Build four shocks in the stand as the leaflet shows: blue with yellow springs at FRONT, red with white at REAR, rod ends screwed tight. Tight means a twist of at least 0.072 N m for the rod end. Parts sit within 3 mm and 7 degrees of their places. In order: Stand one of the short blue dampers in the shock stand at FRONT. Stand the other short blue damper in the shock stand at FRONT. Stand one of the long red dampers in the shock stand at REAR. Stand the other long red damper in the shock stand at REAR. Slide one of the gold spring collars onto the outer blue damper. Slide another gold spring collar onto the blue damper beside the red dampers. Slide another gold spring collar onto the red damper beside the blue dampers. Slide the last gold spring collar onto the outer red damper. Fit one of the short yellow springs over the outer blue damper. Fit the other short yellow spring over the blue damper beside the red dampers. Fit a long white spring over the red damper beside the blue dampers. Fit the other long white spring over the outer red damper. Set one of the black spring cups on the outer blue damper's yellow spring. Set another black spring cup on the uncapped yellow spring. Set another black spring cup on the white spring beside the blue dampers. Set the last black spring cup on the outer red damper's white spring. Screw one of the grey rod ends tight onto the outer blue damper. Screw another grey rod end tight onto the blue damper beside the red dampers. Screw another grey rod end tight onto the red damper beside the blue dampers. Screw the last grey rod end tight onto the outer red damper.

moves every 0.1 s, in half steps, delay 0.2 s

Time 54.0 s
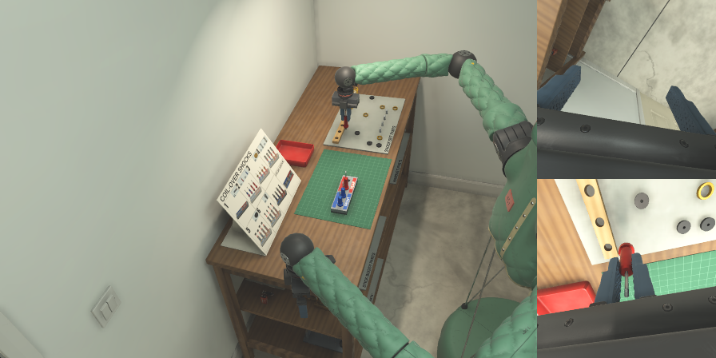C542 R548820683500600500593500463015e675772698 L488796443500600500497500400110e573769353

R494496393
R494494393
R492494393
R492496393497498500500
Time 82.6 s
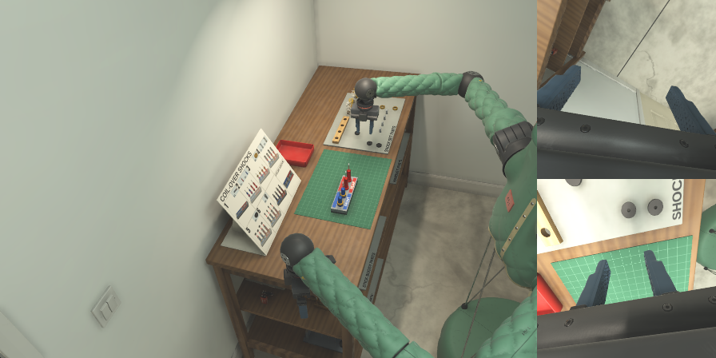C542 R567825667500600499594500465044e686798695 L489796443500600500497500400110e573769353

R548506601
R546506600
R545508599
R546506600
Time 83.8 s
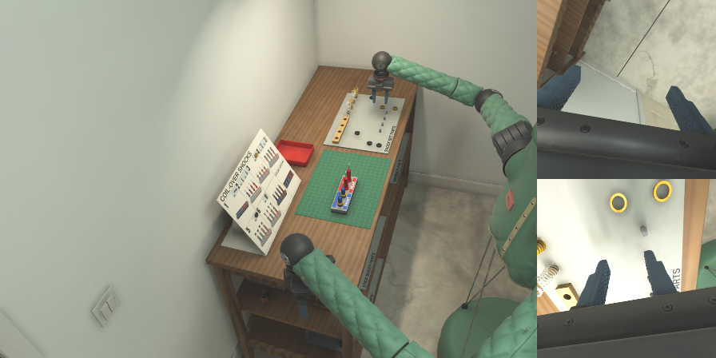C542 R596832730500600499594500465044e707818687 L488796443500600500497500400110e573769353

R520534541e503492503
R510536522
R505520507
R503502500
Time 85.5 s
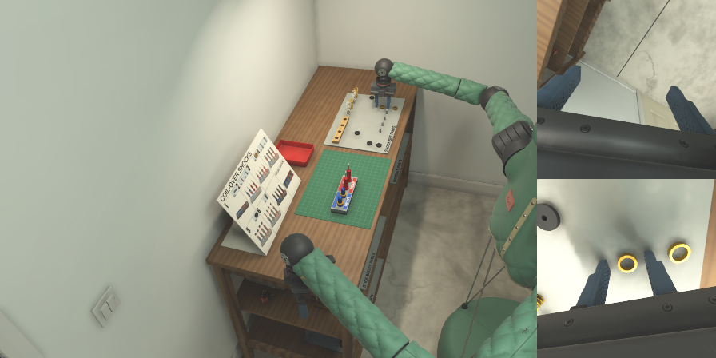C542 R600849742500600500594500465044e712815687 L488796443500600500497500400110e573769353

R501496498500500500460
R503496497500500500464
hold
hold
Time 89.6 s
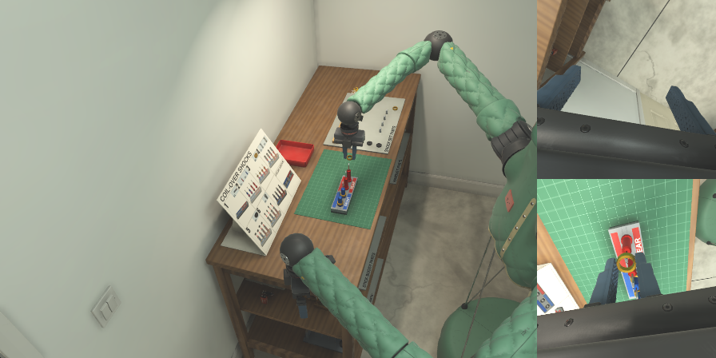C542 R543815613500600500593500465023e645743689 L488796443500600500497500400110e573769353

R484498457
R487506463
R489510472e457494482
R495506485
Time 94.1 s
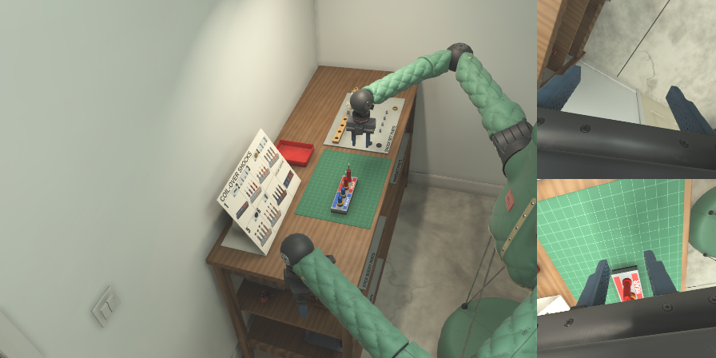C542 R558819636500600499594500465044e670764697 L489796443500600500497500400110e573769353

R555514592e557610486
R554514591e554586483
R555514592
R555512592
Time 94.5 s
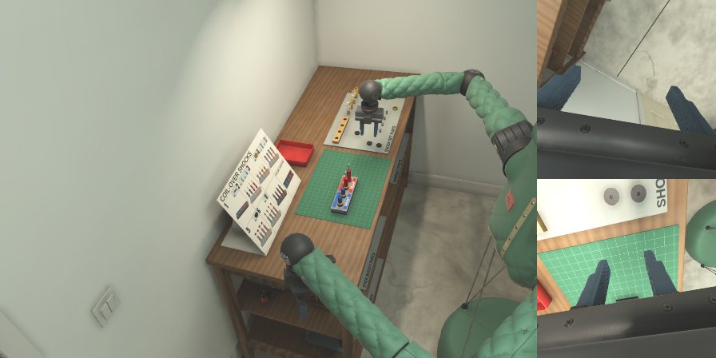C542 R570822656499600499594500465044e687796696 L489796443500600500497500400110e573769353

R556512595
R554512594
R554512594e538528483
R554512591e537520484
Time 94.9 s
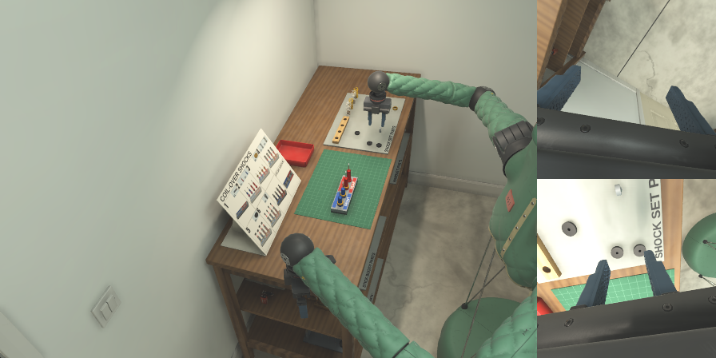C542 R583826680500600499594500465044e699815690 L489796443500600500497500400110e573769353

R555512592e533518486
R554512594e529514488
R554512594e528508489
R554510591
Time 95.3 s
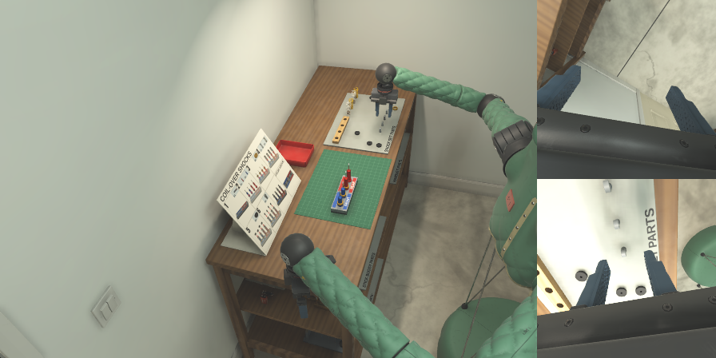C542 R594830700500600499594500465044e709823685 L489796443500600500497500400110e573769353

R550510583
R546508576
R539508568e526468506
R537512561e535440514
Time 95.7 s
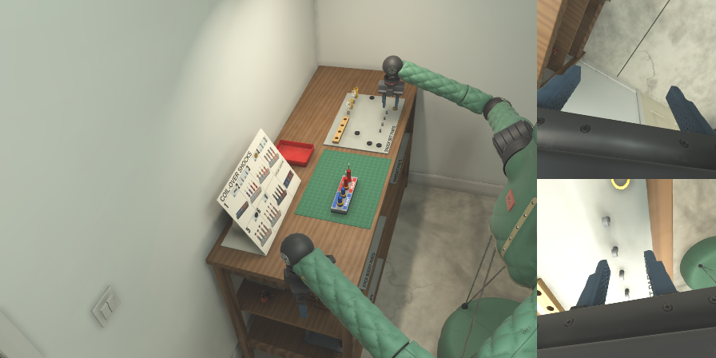C542 R605833719500600499594500465044e715826682 L489796443500600500497500400110e573769353

R534516555e532444512
R531520550e517472504
R521526537
R512528520
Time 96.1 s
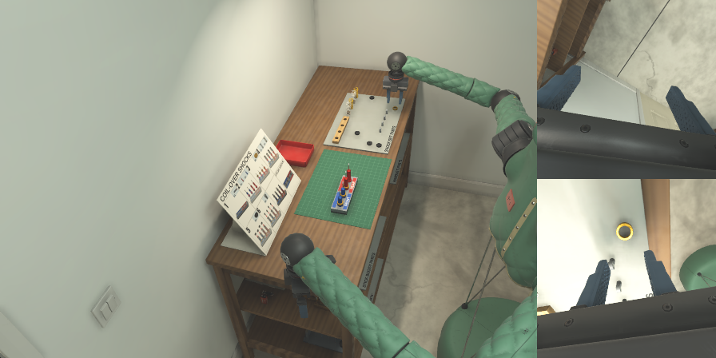C542 R613837733500600499594500465044e723818683 L489796443500600500497500400110e573769353

R508516509
R504502501
hold
hold
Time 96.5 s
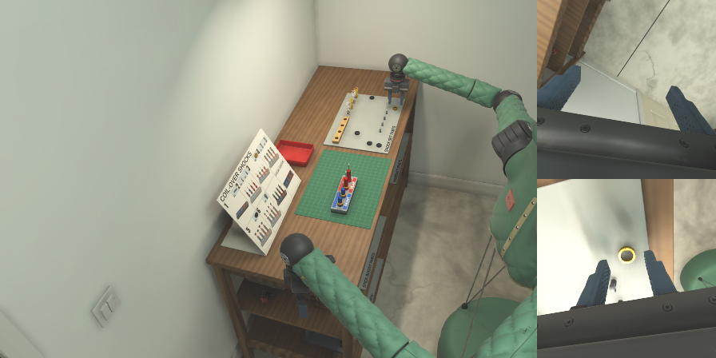C542 R615842737500600499594500465044e725818682 L488796443500600500497500400110e573769353

hold
R501512496
R500526494
R500528494
R501520496
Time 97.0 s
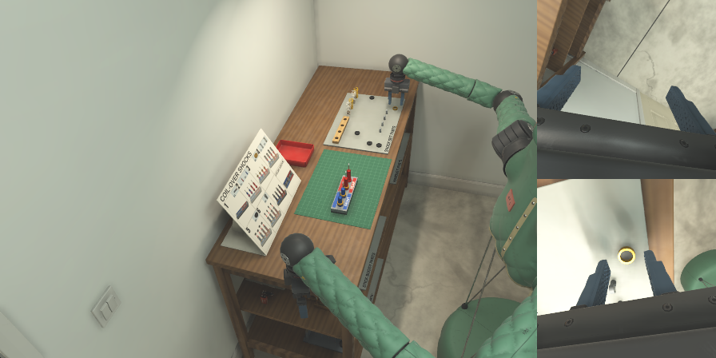C542 R615843737500600500594500465044e725819682 L488796443500600500497500400110e573769353

R501508498
hold
hold
R503496497500500500460
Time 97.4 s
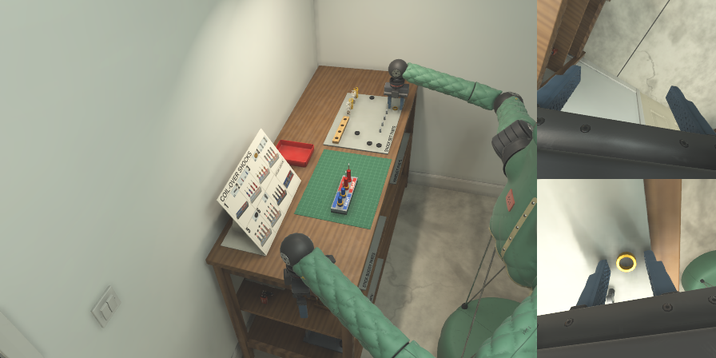C542 R615849737500600500594500465044e725820681 L488796443500600500497500400110e573769353

R501496498500500500460
R501496498500500500460
R501496498500500500466
hold
hold
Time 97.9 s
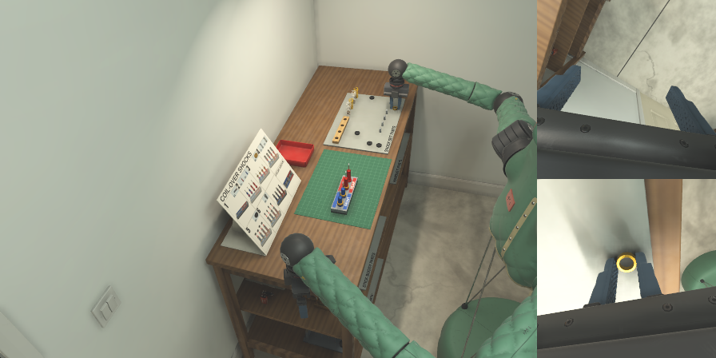C542 R615849737500600500594500465023e725820681 L488796443500600500497500400110e573769353

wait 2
R500476494
R496456489
R485444471
R475442452e480480514
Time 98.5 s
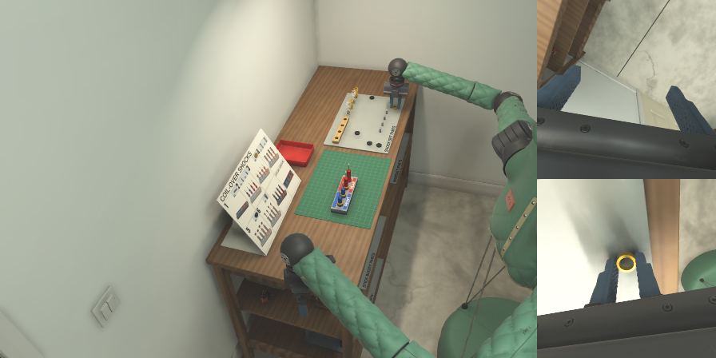C542 R615846736500600500594500465023e725820681 L489796443500600500497500400110e573769353

R467450437e479478516
R462462428500500500500
R457472421
R454478418
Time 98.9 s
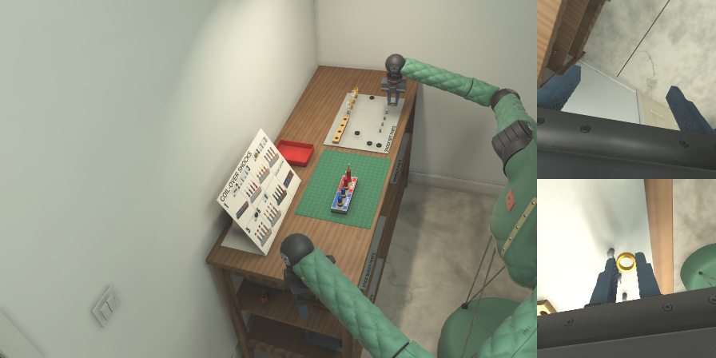C542 R608835725500600500594500465023e722817683 L488796443500600500497500400110e573769353

R452480414
R450480410e462474520
R447478405e458468522
R447478405e454464523
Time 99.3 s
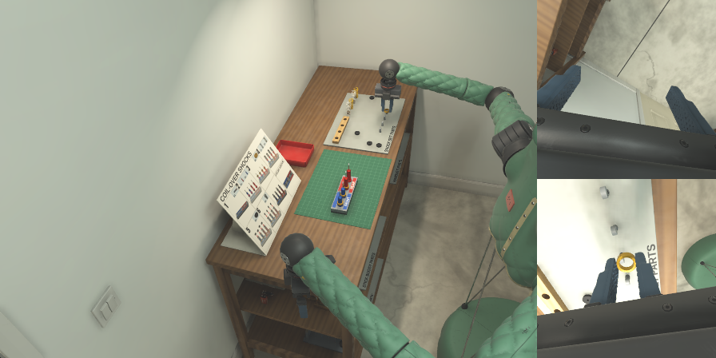C542 R598831707500600500593500464023e717816686 L488796443500600500497500400110e573769353

R447480405e448458524
R449480406e445452524
R447478405e441442526
R447480405
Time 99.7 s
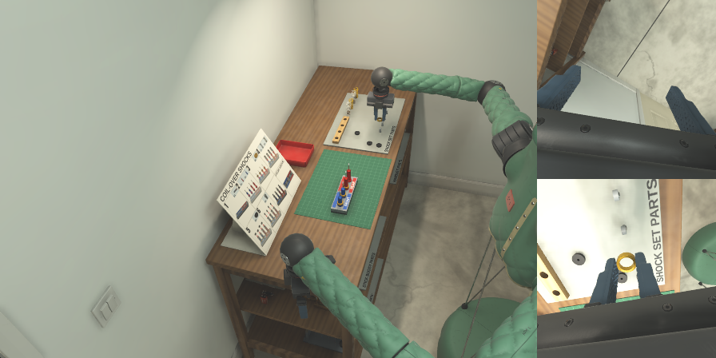C542 R586827687500600500593500465023e708809690 L488796443500600500497500400110e573769353

R447480405
R446478406
R447478405
R447478405
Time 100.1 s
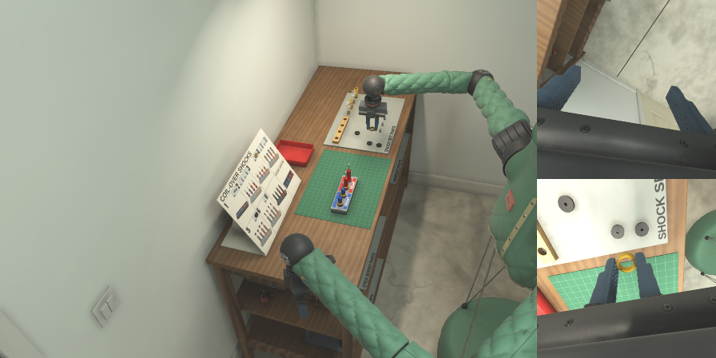C542 R574824666500600500593500465023e696797695 L488796443500600500497500400110e573769353

R446478404
R446478406
R446478406
R447478408e398392484
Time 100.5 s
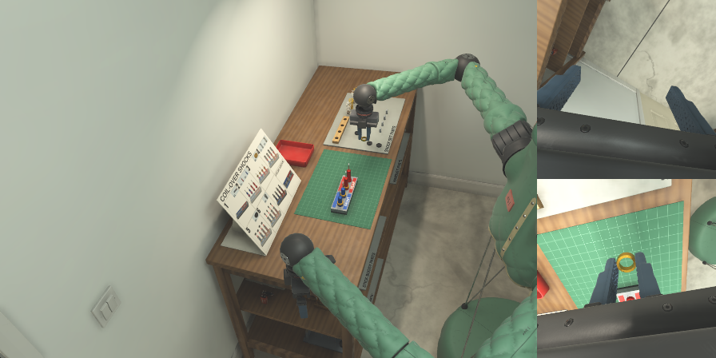C542 R562820646501600501594500465023e679777698 L488796443500600500497500400110e573769353

R455480417e403414478
R462484428
R469486444
R474490454
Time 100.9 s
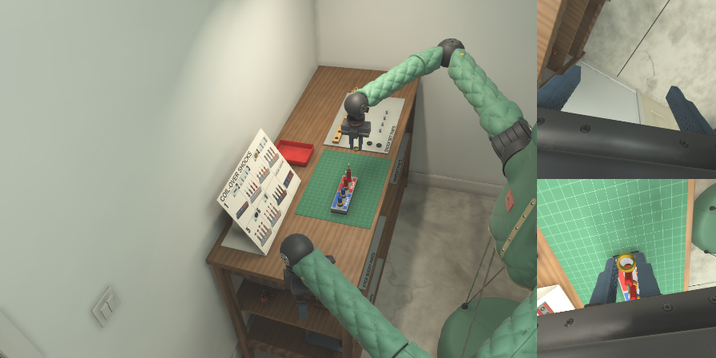C542 R551816627501600501593500464023e660756695 L488796443500600500497500400110e573769353

R477492459
R478496461
R483504464
R488510471
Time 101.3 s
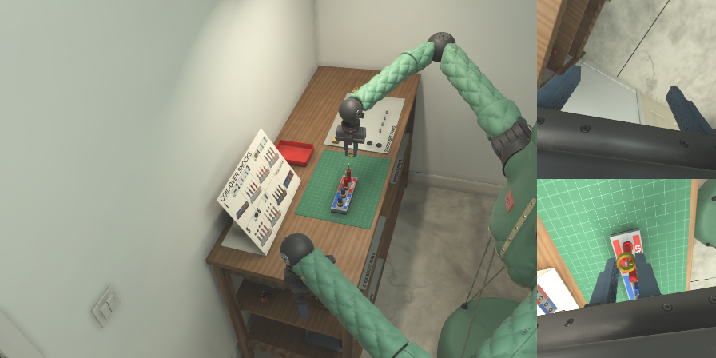C542 R545815617500600500593500464023e648746691 L488796443500600500497500400110e573769353

R495506485
R500500494
hold
hold
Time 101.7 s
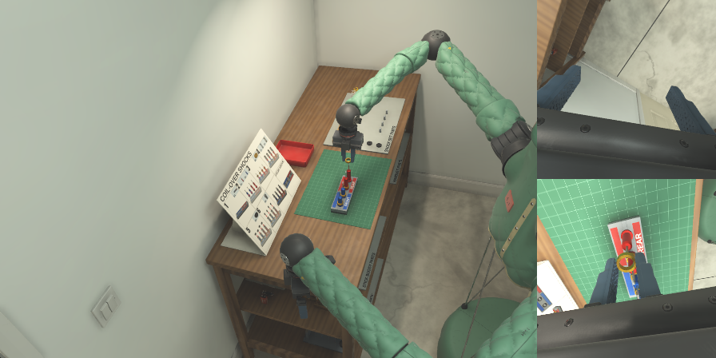C542 R542817612500600500593500464023e642741688 L488796443500600500497500400110e573769353

R504512498
R504532498
R501542498e477512496
R501544498
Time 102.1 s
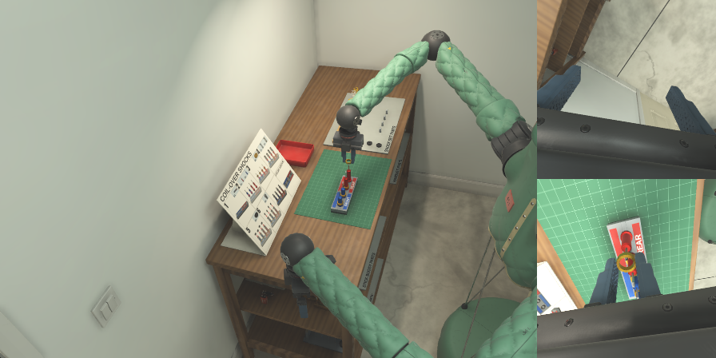C542 R542820612500600500593500465023e642742688 L489796443500600500497500400110e573769353

R504536498
R503522497e478486489
R503520497e478472486
R501526498
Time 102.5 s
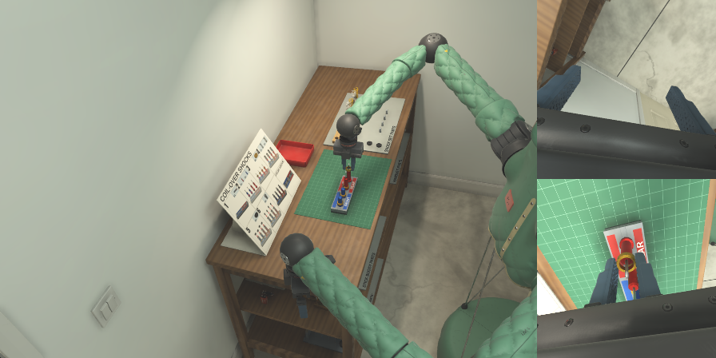C542 R542828612500600500594500465023e640745688 L488796443500600500497500400110e573769353

R501538498
R503544500
R503536500
R503520500e472490487
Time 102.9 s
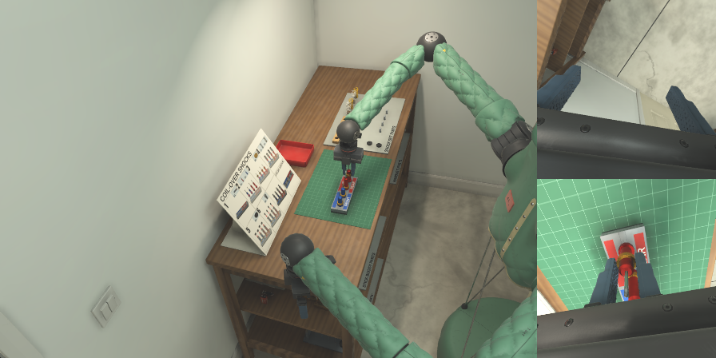C542 R542837612500600500594500465023e638742687 L489796443500600500497500400110e573769353

R503506497e476484488
hold
hold
hold
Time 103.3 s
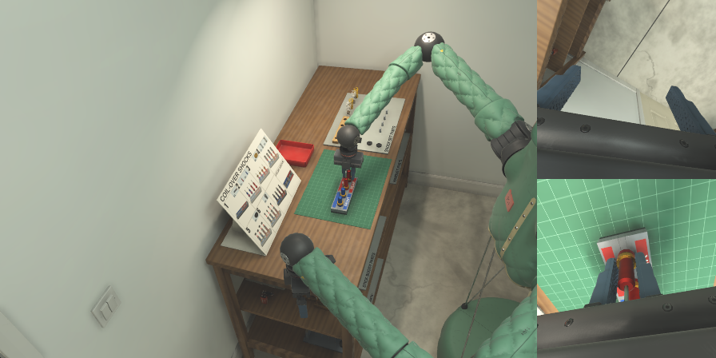C542 R542841612500600500593500464023e636741686 L488796443500600500497500400110e573769353

hold
R501498498500500500522
hold
hold
hold
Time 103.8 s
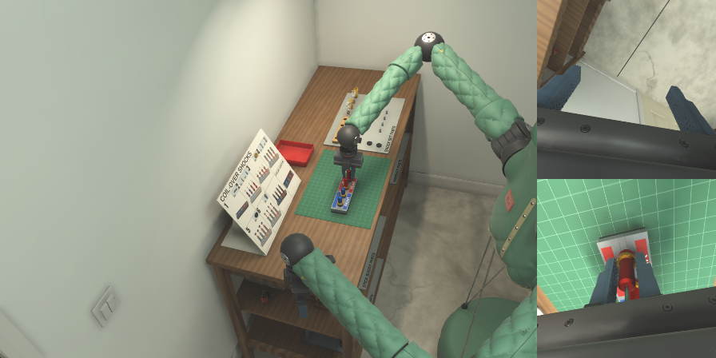C542 R542842612500600500594500465023e635741686 L488796443500600500497500400110e573769353

hold
R503496500
hold
hold
hold
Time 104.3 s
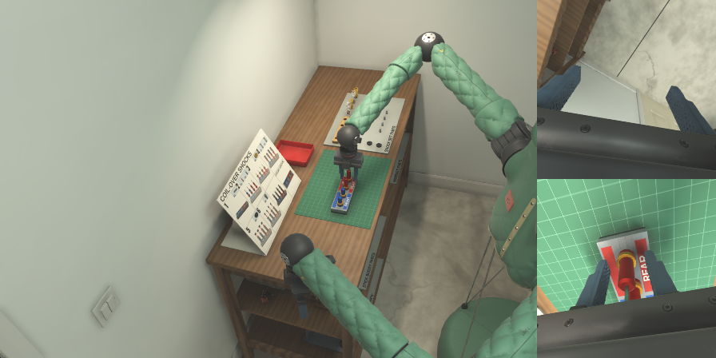C542 R542842612500600500594500465045e635741686 L488796443500600500497500400110e573769353

R503478497
R501456498
R505436504
R507424514
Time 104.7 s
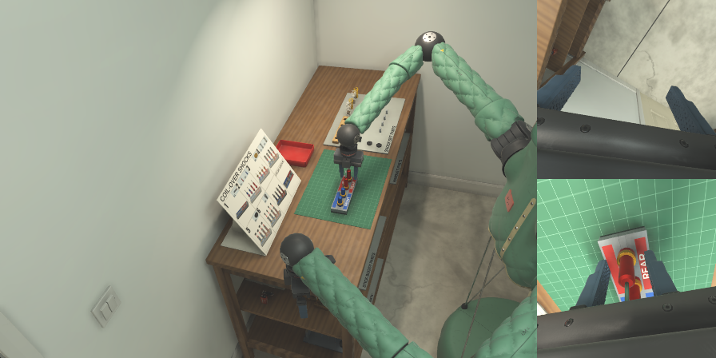C542 R542839612500600500594500465045e636741686 L488796443500600500497500400110e573769353

R509428539
R511442564e543524518
R515464578
R515480587
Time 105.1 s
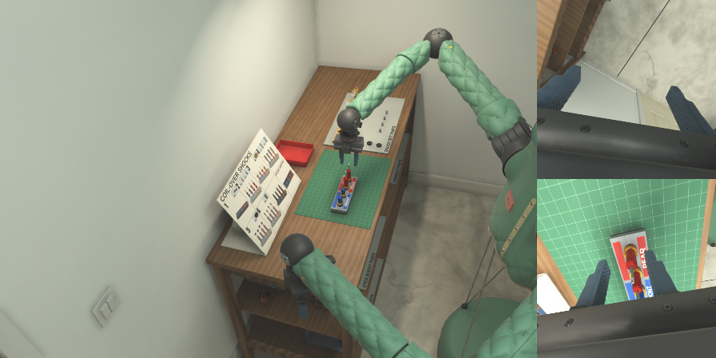C542 R543825617500600500593500465045e644740689 L488796443500600500497500400110e573769353

R514490588
R514496591
R516500598
R518502602
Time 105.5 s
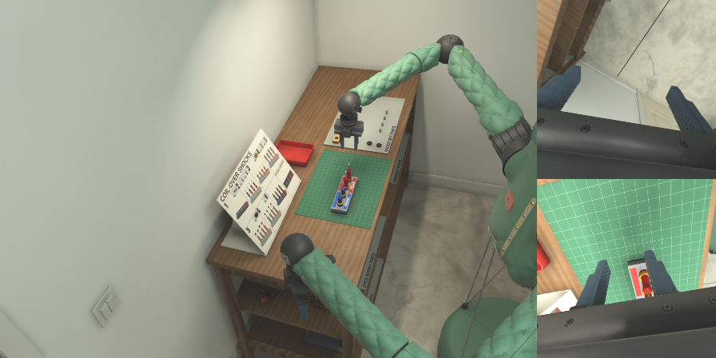C542 R546821635500600499594500465045e658751694 L489796443500600500497500400110e573769353

R520502606
R519502603
R518502602
R518502602
